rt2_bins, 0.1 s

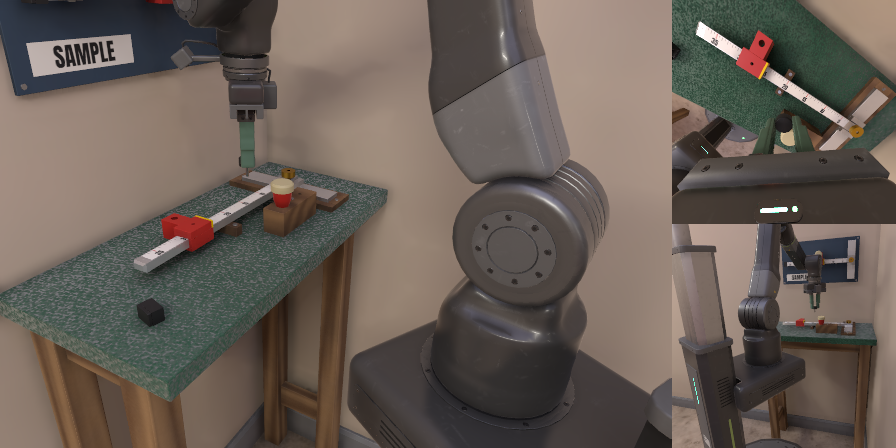R 502 96 984, 0 0 -100, 92 -40 0, 24. Base. Camera -177 396 1241, 73 -51 -45, -55 -83 5

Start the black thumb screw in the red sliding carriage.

0 127 135 128 128 128 164 225 128 128 128
